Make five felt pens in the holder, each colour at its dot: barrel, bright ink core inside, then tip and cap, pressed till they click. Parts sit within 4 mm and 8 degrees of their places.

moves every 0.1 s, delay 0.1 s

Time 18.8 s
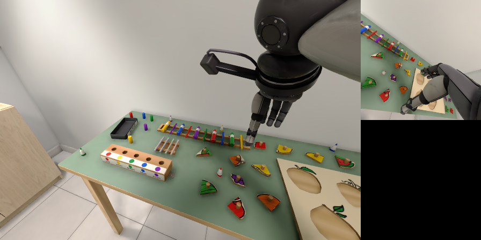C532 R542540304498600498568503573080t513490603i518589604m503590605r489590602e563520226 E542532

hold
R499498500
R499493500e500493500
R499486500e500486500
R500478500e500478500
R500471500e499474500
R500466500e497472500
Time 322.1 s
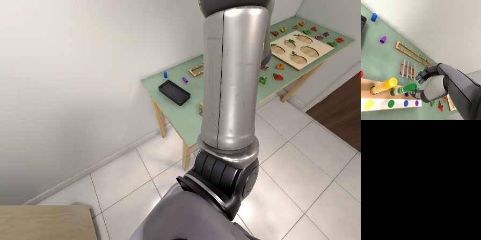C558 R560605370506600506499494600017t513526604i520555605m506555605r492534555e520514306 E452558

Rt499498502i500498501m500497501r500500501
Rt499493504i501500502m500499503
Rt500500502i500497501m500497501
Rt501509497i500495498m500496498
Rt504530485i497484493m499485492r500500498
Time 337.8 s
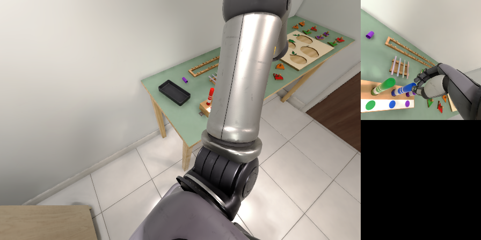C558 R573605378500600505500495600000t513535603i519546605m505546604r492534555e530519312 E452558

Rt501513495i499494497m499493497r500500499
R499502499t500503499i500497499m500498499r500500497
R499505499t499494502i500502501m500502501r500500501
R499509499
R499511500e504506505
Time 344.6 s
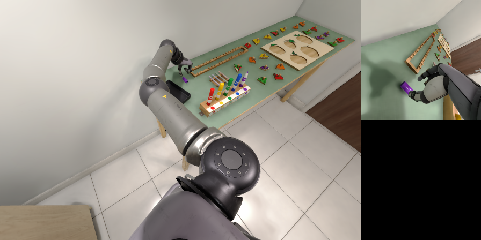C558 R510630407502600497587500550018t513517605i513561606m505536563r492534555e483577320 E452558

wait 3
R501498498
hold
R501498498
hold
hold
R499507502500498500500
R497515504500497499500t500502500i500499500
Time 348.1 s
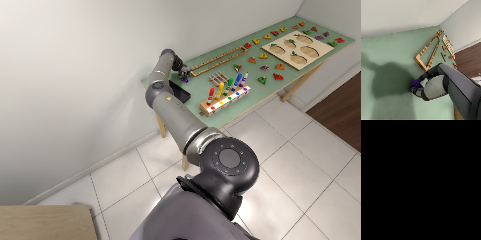C558 R509639408502600497585500553005t513527604i513553605m506537555r492535549e486582321 E452558

R504454497502500501500e487479494
R509444495505500504500e482471489
R515438493509499507500
R524437490513499510500
R533440487517498513500
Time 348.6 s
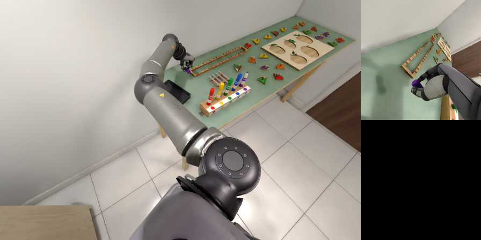C558 R513618407496600505584501554005t513527604i513553605m506537555r492535549e480570317 E452558

R543446484521498515500e492445484
R551453481523498517500e503441488
R558461478525498518500e518435493
R563469476526499519500e532434498
R566478475527499519500e542447506
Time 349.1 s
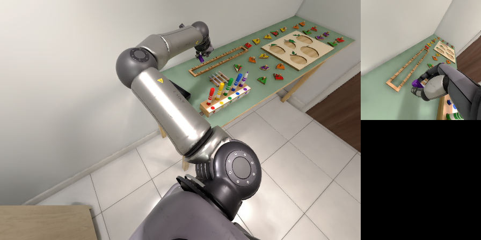C558 R532599401472589535582503557005t513527604i513553605m506537555r492535549e482545313 E452558

R567484475527499520500e546467515
R568489476528498520500e551485524
R569491477530498520500e559495529
R570495478531498520500e572502531
R570500478532498521500e584508529
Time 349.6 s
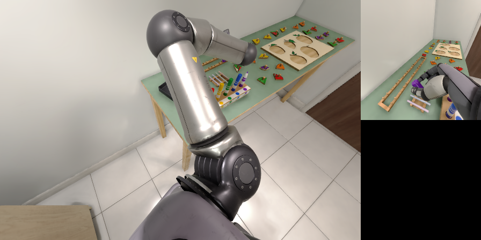C558 R559594393449558563580504560005t513527604i513553605m506537555r492535549e503536322 E452558

R568507478532498521500
R565514478532497522500
R555520481529498520500
R540524485523498516500
R524522490515499510500e552524498
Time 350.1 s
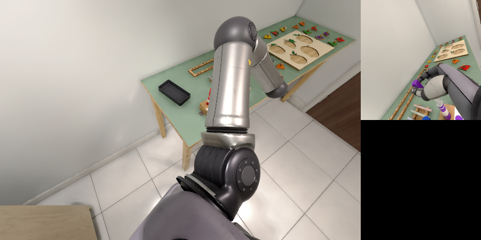C558 R582598386436511576577501564005t513527604i513553605m506537555r492535549e539545328 E452558

hold
R503506497503500502500
hold
Rt502506499m500501499r500501499
R499499500
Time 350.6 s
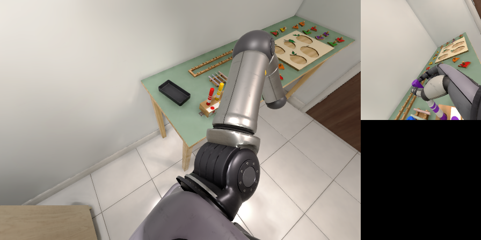C558 R585602384436503576576500564005t513527604i513553605m506537555r492535548e546549327 E452558

hold
hold
R498499500
R498499501
hold
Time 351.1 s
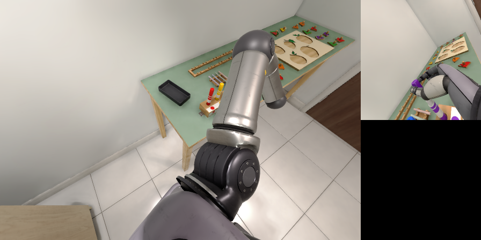C558 R585602385436503576577500564005t514527605i513553605m506538554r492536548e546549327 E452558

hold
hold
hold
R499501499500500499500t499507498i500494499
R498503498501500497500
R498505497502500496500
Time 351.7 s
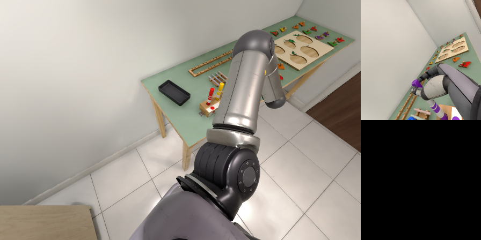C558 R585602385436504576577499564005t513527604i513553605m506538554r492536548e546549328 E452558

R498506497
R499506498
R499506499
R499507500
R499507500
